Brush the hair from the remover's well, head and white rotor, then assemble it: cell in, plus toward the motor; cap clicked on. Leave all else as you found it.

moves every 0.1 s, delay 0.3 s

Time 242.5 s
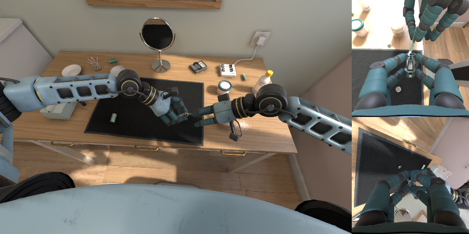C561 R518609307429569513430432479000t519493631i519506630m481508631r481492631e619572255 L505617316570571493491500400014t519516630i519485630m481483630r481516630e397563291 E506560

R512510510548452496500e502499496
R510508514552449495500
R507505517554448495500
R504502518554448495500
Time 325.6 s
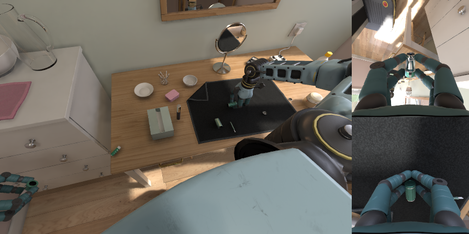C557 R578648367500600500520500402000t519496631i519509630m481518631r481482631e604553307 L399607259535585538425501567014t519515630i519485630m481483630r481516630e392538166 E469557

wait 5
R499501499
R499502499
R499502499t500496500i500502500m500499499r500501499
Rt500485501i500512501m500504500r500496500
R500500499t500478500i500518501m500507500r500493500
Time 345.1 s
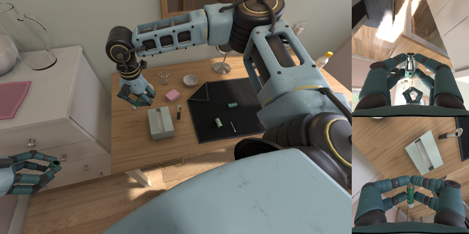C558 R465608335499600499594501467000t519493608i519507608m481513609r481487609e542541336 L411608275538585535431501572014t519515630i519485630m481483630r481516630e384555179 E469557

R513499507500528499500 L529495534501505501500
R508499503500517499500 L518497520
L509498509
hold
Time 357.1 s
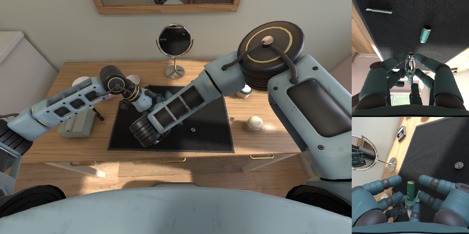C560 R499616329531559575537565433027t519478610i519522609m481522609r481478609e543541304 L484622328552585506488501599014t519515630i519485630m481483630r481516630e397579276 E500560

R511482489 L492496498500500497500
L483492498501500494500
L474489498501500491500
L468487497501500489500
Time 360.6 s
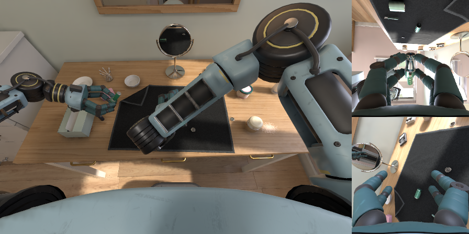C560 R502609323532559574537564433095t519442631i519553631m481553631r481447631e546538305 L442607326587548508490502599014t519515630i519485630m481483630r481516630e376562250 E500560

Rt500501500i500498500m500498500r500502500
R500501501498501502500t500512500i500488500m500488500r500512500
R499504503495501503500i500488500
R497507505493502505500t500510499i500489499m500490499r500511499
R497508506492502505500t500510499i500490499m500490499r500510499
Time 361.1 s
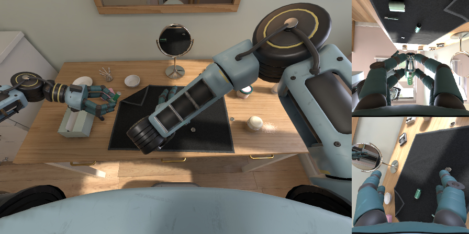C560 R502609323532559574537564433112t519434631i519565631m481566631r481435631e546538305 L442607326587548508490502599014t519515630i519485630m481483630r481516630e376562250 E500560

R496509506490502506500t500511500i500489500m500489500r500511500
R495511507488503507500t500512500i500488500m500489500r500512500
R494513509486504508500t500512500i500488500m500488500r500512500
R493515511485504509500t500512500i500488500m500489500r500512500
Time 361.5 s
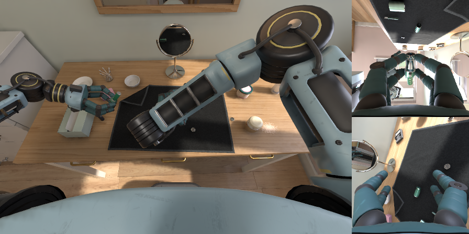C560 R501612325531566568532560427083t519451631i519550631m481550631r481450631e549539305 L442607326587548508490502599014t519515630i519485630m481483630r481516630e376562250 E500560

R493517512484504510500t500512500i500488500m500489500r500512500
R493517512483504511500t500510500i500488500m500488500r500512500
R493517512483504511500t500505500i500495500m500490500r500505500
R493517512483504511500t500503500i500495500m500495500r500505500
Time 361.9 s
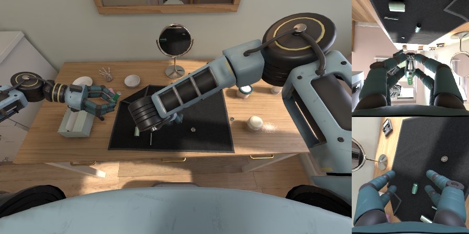C560 R498617328527579555524550417054t519466631i519536631m481537631r481464631e554543306 L442607326587548508490502599014t519515630i519485630m481483630r481516630e376562250 E500560

R492517512483504511500m500497499r500503499
R492518512483505510500t500506499i500491498m500493498r500509498
R493518512483505510500t500501500i500498500m500498500r500502500
R493518511484504510500
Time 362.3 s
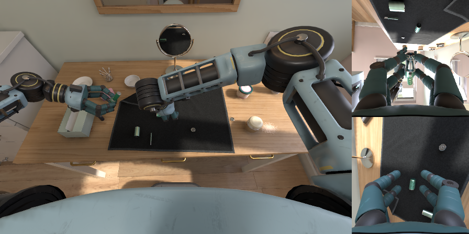C560 R496620331520590539517536408039t519473631i519528631m481528631r481472631e557545307 L442605325587548510488502599014t519515630i519485630m481483630r481516630e377559247 E500560

R494518511485504510500
R494517510486503509500
R495517509488503508500i500501500r500499500
R496516507490503507500
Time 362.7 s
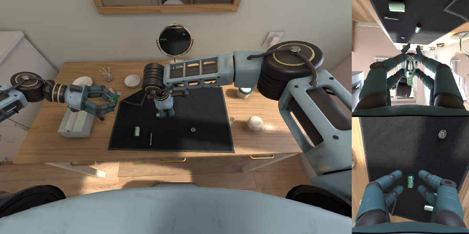C560 R492629336510598517506516401033t519475631i519524631m481525631r481476631e558555306 L442607326587548508490502599014t519515630i519485630m481483630r481516630e376561250 E500560

R497514504493502505500
R499511502
R500509500
R501508500
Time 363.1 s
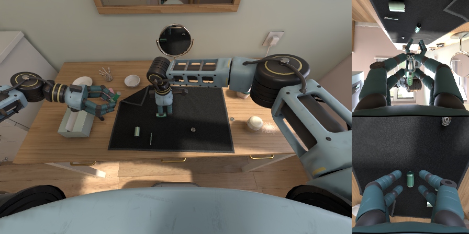C560 R490633338501600502503502400034t519475631i519525631m481525631r481475631e557559306 L442605325587548510488502599014t519515630i519485630m481483630r481516630e377559247 E500560

R501506499
hold
hold
hold
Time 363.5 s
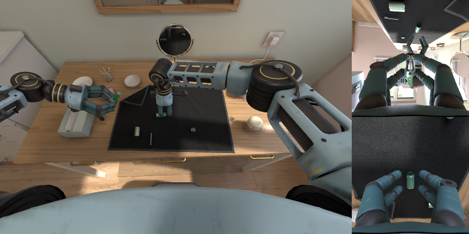C560 R489636339500600500503500400034t519475631i519525631m481525631r481475631e556560306 L442605325587548510488502599014t519515630i519485630m481483630r481516630e377559247 E500560

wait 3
R501511499
R502521499
R502526498
R502522499
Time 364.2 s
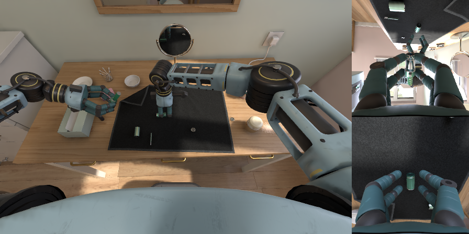C560 R489637338500600500503500400034t519475631i519525631m481525631r481475631e556561306 L442605325587548510488502599014t519515630i519485630m481483630r481516630e377559247 E500560

R501515499501500500500
R501509499t500505500i500495500m500495500r500505500
hold
R501502499t500505500i500495500m500495500r500505500
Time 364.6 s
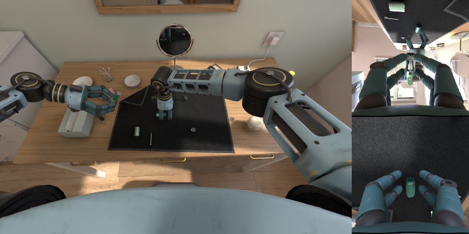C560 R490647339500600500501500400034t519475631i519525631m481525631r481475631e553567304 L442607326587548508490502599014t519515630i519485630m481483630r481516630e376561250 E500560

Rt500504500i500495500m500495500r500505500
Rt500503499i500496499m500496499r500504499
Rt500507498i500490497m500489497r500510497
Rt500508498i500488496m500487496r500512496
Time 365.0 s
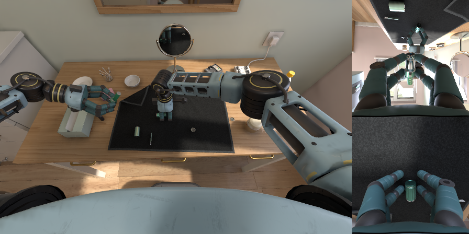C560 R490649339500600500501500400025t519480631i519521631m481521631r481479631e553568304 L442607326587548508490502599014t519515630i519485630m481483630r481516630e376561250 E500560

Rt500510496i500485494m500483493r500517493
Ri500488495m500482493r500518493
hold
Rt500500501i500499500m500486494r500514495
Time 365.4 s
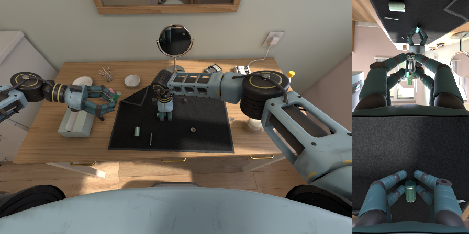C560 R490649339500600500501500400009t519487630i519512629m481517631r481482631e553568304 L442607326587548508490502599014t519515630i519485630m481483630r481516630e376561250 E500560

Rt500494503i500509504m500496499r500504499
Rt500493503i500510504m500497499r500503499
Rt500497501i500506502m500494498r500506498
Rt500504498i500494497m500486495r500514495
Rt500509496i500487494m500481492r500519492
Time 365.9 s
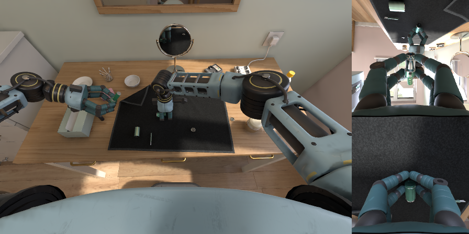C560 R490649339500600500501500400000t519490629i519506627m481517631r481482631e553568304 L442607326587548508490502599014t519515630i519485630m481483630r481516630e376561250 E500560

Rt500507497i500489495
Ri500494497
Rt500499500i500500501m500486494r500514495
Rt500493503i500509504m500496499r500504499
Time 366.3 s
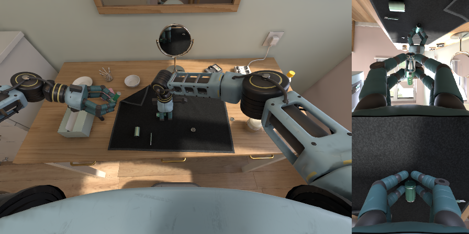C560 R490649339500600500501500400000t519492627i519505626m481517631r481483630e553568304 L442607326587548508490502599014t519515630i519485630m481483630r481516630e376561250 E500560

Ri500510504m500497499r500503500
Rt500497501i500506502m500494498r500506498
Rt500505498i500494497m500486495r500514495
Rt500509496i500487494m500481492r500519492
Rt500507497i500489495
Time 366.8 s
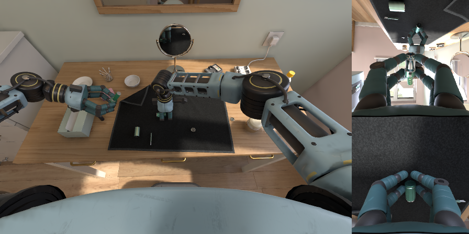C560 R490649339500600500501500400010t519486630i519512629m481518631r481482631e553568304 L442607326587548508490502599014t519515630i519485630m481483630r481516630e376561250 E500560

Ri500494497
Rt500500501i500499500m500486495r500514495
Rt500493503i500509504m500496499r500504499
Ri500510504m500497499r500503499
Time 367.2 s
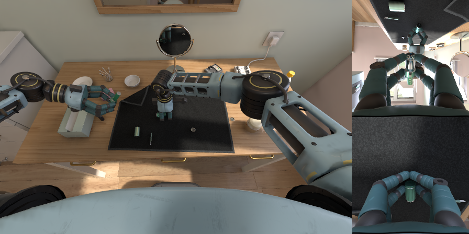C560 R490649339500600500501500400000t519491628i519505626m481517631r481483630e553568304 L442607326587548508490502599014t519515630i519485630m481483630r481516630e376561250 E500560

Rt500497501i500506502m500494498r500506498
Rt500505498i500494497m500486495r500514495
Rt500509496i500487494m500481492r500519492
Rt500507497i500489495
Ri500494497
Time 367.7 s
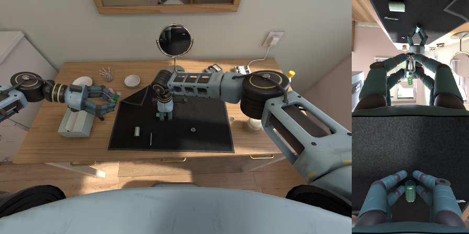C560 R490649339500600500501500400009t519486630i519512629m481517631r481482631e553568304 L442607326587548508490502599014t519515630i519485630m481483630r481516630e376561250 E500560

Rt500496501i500504502m500491497r500509497
Rt500493503i500510504m500497499r500503499
hold
Rt500501500i500501500m500490496r500510497
Rt500507497i500490495m500482493r500517493
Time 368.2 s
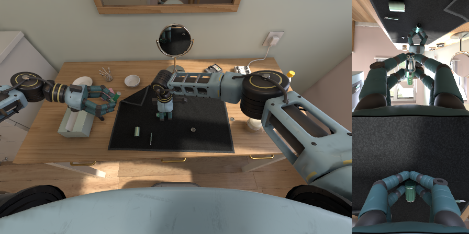C560 R490649339500600500501500400000t519491628i519505626m481517631r481483630e553568304 L442607326587548508490502599014t519515630i519485630m481483630r481516630e376561250 E500560

Rt500508496i500487494m500481492r500519492
Ri500491496r500518493
Rt500502499i500496498
Rt500497502i500505502m500491497r500509497
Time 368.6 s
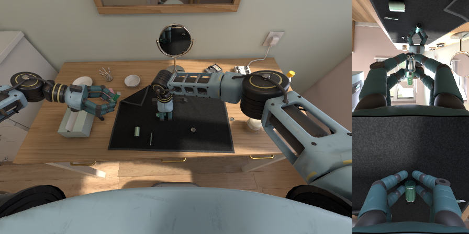C560 R490649339500600500501500400000t519491628i519507627m481517630r481483630e553568304 L442607326587548508490502599014t519515630i519485630m481483630r481516630e376561250 E500560

Rt500493503i500510504m500497499r500503499
hold
Rt500500499i500501500m500490497r500510497
Rt500507497i500490495m500482493r500517493
Rt500508497i500488495m500481493r500519493
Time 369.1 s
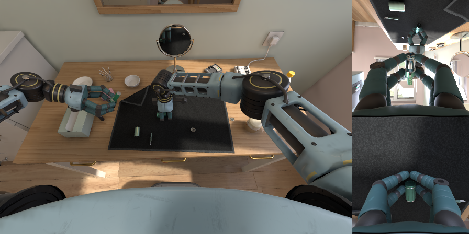C560 R490649339500600500501500400006t519487629i519510628m481518631r481482630e553568304 L442607326587548508490502599014t519515630i519485630m481483630r481516630e376561250 E500560

Rr500518493
Ri500496498
Rt500497501i500505502m500491497r500509497
Rt500493503i500510504m500497499r500503499
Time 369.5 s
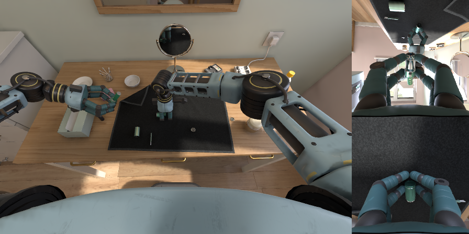C560 R490649339500600500501500400000t519491627i519505626m481517631r481483630e553568304 L442607326587548508490502599014t519515630i519485630m481483630r481516630e376561250 E500560

hold
Rt500499500i500500501m500490496r500510497
Rt500507497i500490496m500482493r500518494
Rt500509496i500488494m500481492r500519492
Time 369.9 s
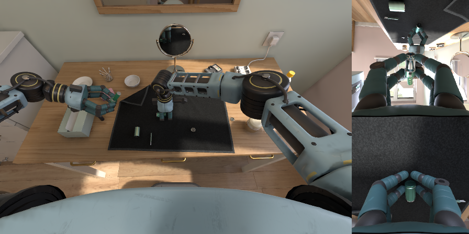C560 R490649339500600500501500400009t519486630i519512629m481518631r481482631e553568304 L442607326587548508490502599014t519515630i519485630m481483630r481516630e376561250 E500560

Rt500506498r500518493
Ri500496498
Rt500496502i500504502m500491497r500509497
Rt500493503i500510504m500497499r500503499
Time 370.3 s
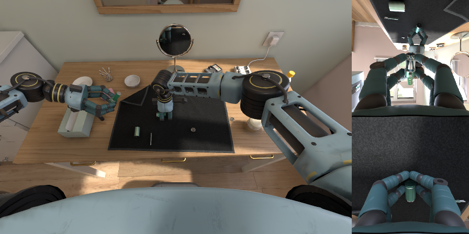C560 R490649339500600500501500400000t519492628i519504626m481517631r481483630e553568304 L442607326587548508490502599014t519515630i519485630m481483630r481516630e376561250 E500560

hold
Rt500500499i500501500m500490496r500510496
Rt500507496i500490495m500482493r500517493
Rt500508496i500488494m500481492r500518492
Ri500491496r500518493
Rt500502500i500496499
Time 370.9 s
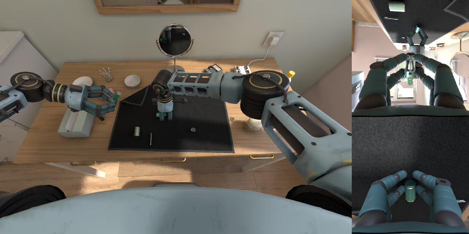C560 R490649339500600500501500400010t519486630i519512629m481518631r481482631e553568304 L442607326587548508490502599014t519515630i519485630m481483630r481516630e376561250 E500560

R501498499t500496502i500505503m500492497r500508498
R501497499t500493503i500510504m500497499r500503499
R501492499r500503499 L504500499500500501500
R501485499t500501500i500500499m500490497r500510497 L510502499500500503500
R503474498501499500500t500508497i500489495m500483493r500518493 L518506499499500506500
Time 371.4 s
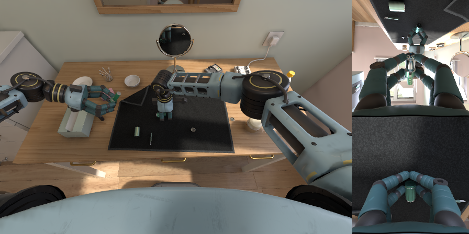C560 R490649339500600500501500400000t519491628i519505626m481517630r481482630e553568304 L442607326587548508490502599014t519515630i519485630m481483630r481516630e376561250 E500560

R507463497503499500500i500488495m500482493r500519493 L527509500499500509500i500529483m500530484r500469482
R517458495509499499500 L533511501499500511500
R529461492517498498500 L536512501499500512500
R540467489523497497500t500497501i500505502m500491497r500509497 L537512501500500513500
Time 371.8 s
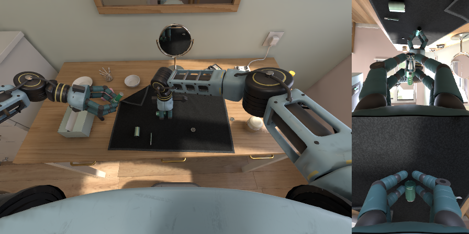C560 R490644339500600501502501400000t519491628i519506626m481517630r481483630e556564305 L446609326585551508490502599014t519515630i519485630m481483630r481516630e376564251 E500560

R545470487526496496500t500493502i500510504m500497499r500503499 L537512501500500513500
R546472486527496496500r500503499 L537512501500500513500
R546473486527496496500t500500501i500501500m500490496r500510496e540473491 L537512501499500513500
R546474487527496497500t500507497i500490495m500482493r500517493e538476488 L537512501499500513500
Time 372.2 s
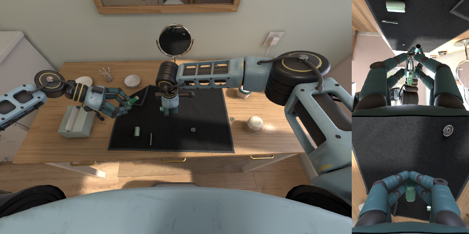C560 R498632338502598517504517402000t519491628i519505626m481517630r481483631e567556306 L456613327579561507490502599014t519515630i519486630m481483630r481516630e378568255 E500560

R546474487527496497500t500508497i500488495m500481493r500518493 L537512501499500513500
R539476487525496497500m500482493r500518493 L537513501499499513500
R526479488522497497500i500496498 L537512502499499513500
R510486490517498498500t500497501i500505502m500491497r500509497 L533512501500500512500
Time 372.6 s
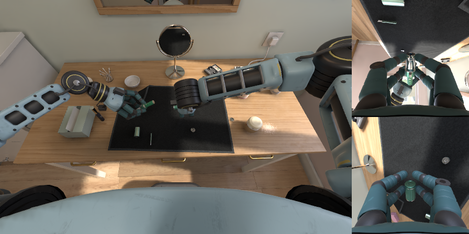C560 R515620333503586551512550414000t519490628i519507626m481517630r481483630e586544303 L469617326567574507488502599014t519515630i519486630m481483630r481516630e386574264 E500560

R495494494t500493503i500510504m500497499r500503499 L527510501500500510500
R485499496 L518507500500500507500
R481501497t500501500i500500501m500490497r500510497 L510503500
R482502497t500508496i500490495m500482493r500517493
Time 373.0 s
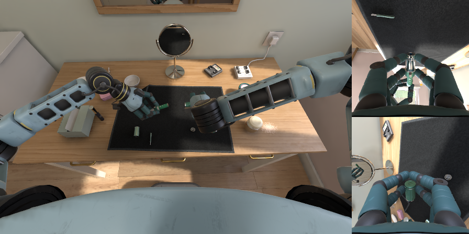C560 R522613331503573569516568428000t519491628i519505626m481517630r481483630e590541301 L479620327557582506488502599014t519515630i519486630m481483630r481516630e392577272 E500560

R485502497i500488494m500481492r500519492
R490501498t500505498i500491496r500518493
Rt500500501i500499500m500486495r500514495
Rt500493503i500509504m500496499r500504499
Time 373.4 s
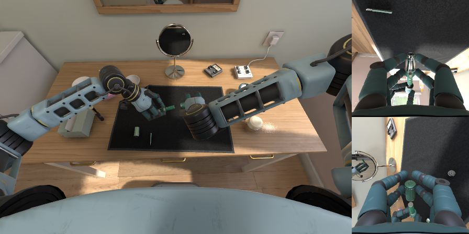C560 R517613330503570571516570431003t519489628i519509628m481517630r481482630e584543303 L484622328552585505488501599014t519515630i519486630m481483630r481516630e397579275 E500560

R500500499i500510503m500497499r500503499
Rt500496501i500505502m500494498r500506498
Rt500504498i500494498m500486495r500514495
Rt500509496i500488494m500481492r500519492
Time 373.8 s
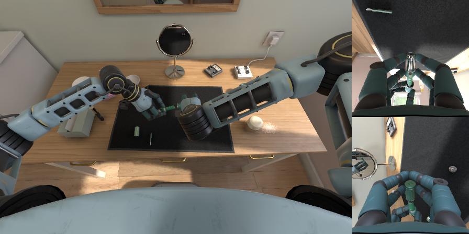C560 R515614330503570571516570430000t519490628i519506627m481517631r481482630e581544304 L484622328552585506488501599014t519515630i519486630m481483630r481516630e397579276 E500560

Rt500507497i500489495r500518493
Ri500494497
Rt500500501i500500501m500486495r500514495
Rt500493503i500509504m500496499r500504499
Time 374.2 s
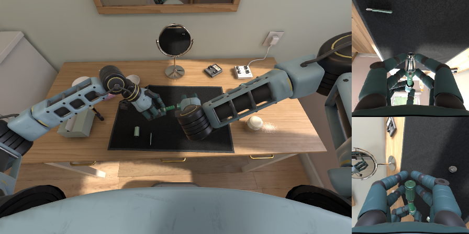C560 R515614329503570571516570431000t519492627i519505626m481517631r481483630e581544304 L484622328552585506488501599014t519515630i519486630m481483630r481516630e397579276 E500560

Ri500510504m500497499r500503499
Rt500496501i500505502m500494498r500506498
Rt500504498i500494497m500486494r500514495
Rt500509496i500487494m500481492r500519492
Ri500489495r500518493
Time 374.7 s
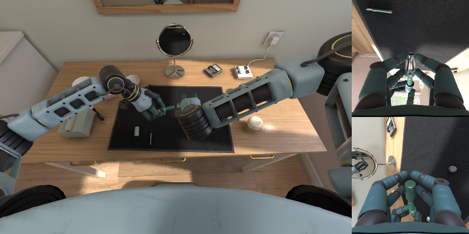C560 R515614329503570571516570431009t519486630i519512629m481518631r481482631e581544304 L484622328552585506488501599014t519515630i519486630m481483630r481516630e397579276 E500560

Rt500504499
Rt500500501i500500501m500486495r500514495
Rt500493503i500509504m500496499r500504499
Ri500510503m500497499r500503499
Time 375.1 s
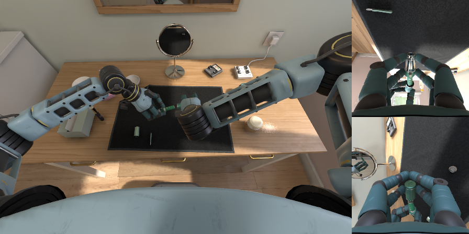C560 R515614329503570571516570431000t519492627i519504626m481517630r481483630e581544304 L484622328552585506488501599014t519515630i519486630m481483630r481516630e397579276 E500560

Rt500497501i500505502m500494498r500506498
Rt500505498i500494497m500486495r500514495
Rt500509496i500488494m500481492r500519492
Rt500507497i500489495r500518493
Ri500494498
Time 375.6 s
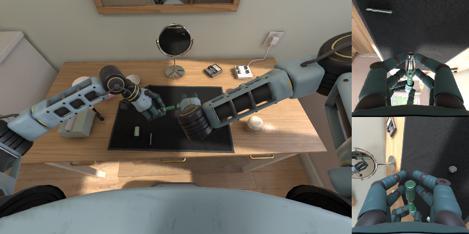C560 R515614329503570571516570431007t519488629i519511629m481517631r481483630e581544304 L484622328552585506488501599014t519515630i519486630m481483630r481516630e397579276 E500560

Rt500499500i500499500m500486495r500514495
Rt500493503i500509504m500496499r500504499
Ri500510503m500497499r500503499
Rt500497501i500506502m500493498r500506498
Rt500505498i500494498m500486495r500514495
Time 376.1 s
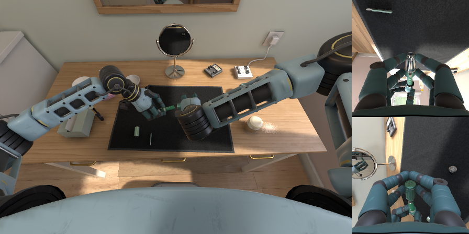C560 R515614329503570571516570431000t519490628i519506627m481517631r481483631e581544304 L484622328552585506488501599014t519515630i519486630m481483630r481516630e397579276 E500560

Rt500509496i500488494m500481492r500518492
Rt500507497i500489495
Rt500503499i500494497r500518493
hold
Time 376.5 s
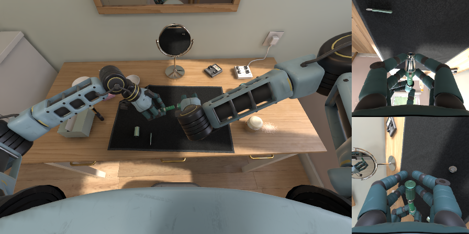C560 R515614329503570571516570431003t519489628i519509628m481517631r481483631e581544304 L484622328552585506488501599014t519515630i519486630m481483630r481516630e397579276 E500560

Rt500496502i500505503m500492498r500508498
Rt500493503i500510504m500497499r500502499
Rr500503499
Rt500500499i500500499m500489497r500510497
Rt500507497i500489495m500482493r500518493
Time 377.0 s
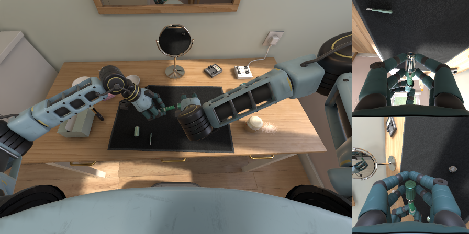C560 R515614329503570571516570431000t519491628i519505626m481517631r481483631e581544304 L484622328552585506488501599014t519515630i519486630m481483630r481516630e397579276 E500560

Rt500508496i500487494m500481492r500519492
Rt500505498i500491496
Ri500496498
Rt500497502i500505502m500491497r500509497
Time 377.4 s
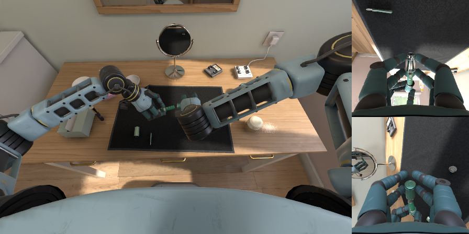C560 R515614329503570571516570431004t519489628i519509627m481517631r481483631e581544304 L484622328552585506488501599014t519515630i519486630m481483630r481516630e397579276 E500560

Rt500493503i500511504m500497499r500503499
Ri500510504
Rt500500499i500500501m500490497r500510497
Rt500508497i500489496m500482493r500517494
Ri500487494m500481492r500518492
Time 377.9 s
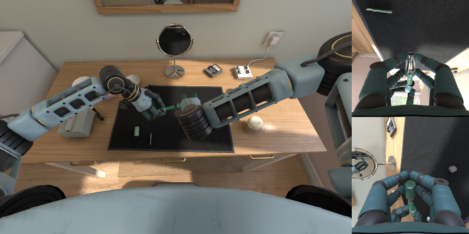C560 R515614329503570571516570431003t519489629i519508627m481517631r481482631e581544304 L484622328552585506488501599014t519515630i519486630m481483630r481516630e397579276 E500560

Rt500505498r500518493
Ri500496498
Rt500497501i500505502m500491497r500509497
Rt500493503i500510504m500497499r500503499
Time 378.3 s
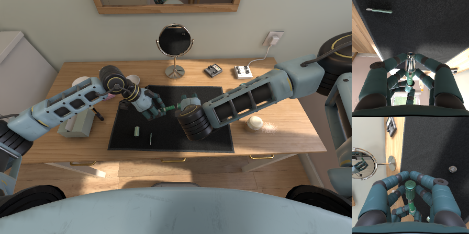C560 R515614329503570571516570431000t519492628i519505626m481517631r481483630e581544304 L484622328552585506488501599014t519515630i519486630m481483630r481516630e397579276 E500560

Rr500503499
Rt500499500i500501500m500490496r500510497
Rt500507497i500490495m500482493r500517493
Rt500509496i500487494m500481492r500518492
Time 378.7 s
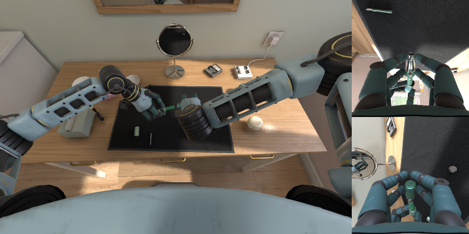C560 R515614329503570571516570431006t519487629i519510628m481518631r481482631e581544304 L484622328552585506488501599014t519515630i519486630m481483630r481516630e397579276 E500560

Rt500506498i500491496r500518493
hold
Rt500497501i500504502m500490496r500510497
Rt500493502i500510504m500497499r500502499
